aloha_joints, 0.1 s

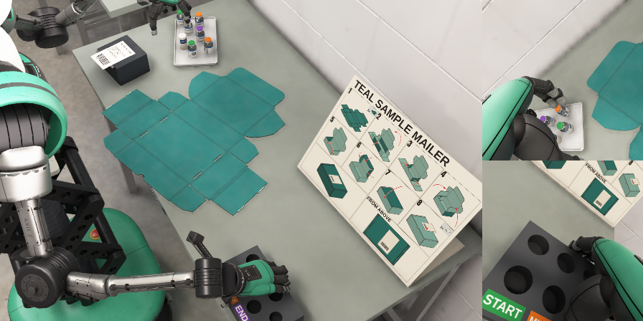R joints -17 32 47 100 57 -74 -32, 330 -572 879, 0 0 -100, 100 -2 0, 96, tips 14 -24 117, 21 114 119, 4 113 121, -13 114 118, -28 106 101. L joints 37 25 -24 119 24 -103 31, 491 149 1044, 0 0 -100, -100 5 0, 77, tips 15 1 124, 24 -90 125, 6 -94 125, -10 -40 66, -22 -39 60. Torso joints 316. Base. Camera 81 -966 1947, 30 53 -79, 87 -50 -1
[0.641, 0.445, -0.412, 2.085, 0.415, -1.804, 0.539, 0.81, 0.015, 0.001, 0.124, 0.024, -0.090, 0.125, 0.006, -0.094, 0.125, -0.010, -0.040, 0.066, -0.022, -0.039, 0.060, -0.291, 0.557, 0.826, 1.743, 0.995, -1.290, -0.560, 1.00, 0.014, -0.024, 0.117, 0.021, 0.114, 0.119, 0.004, 0.113, 0.121, -0.013, 0.114, 0.118, -0.028, 0.106, 0.101, 0.316, 0.000, 0.000, 0.000]

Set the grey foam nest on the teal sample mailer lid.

[0.622, 0.493, -0.365, 1.951, 0.468, -1.647, 0.411, 0.58, 0.015, -0.011, 0.124, 0.024, -0.077, 0.125, 0.006, -0.082, 0.125, -0.010, -0.040, 0.066, -0.021, -0.039, 0.060, -0.294, 0.563, 0.818, 1.836, 0.986, -1.339, -0.487, 1.00, 0.013, -0.020, 0.118, 0.021, 0.106, 0.123, 0.004, 0.110, 0.122, -0.012, 0.111, 0.119, -0.028, 0.106, 0.101, 0.316, 0.000, 0.000, 0.000]
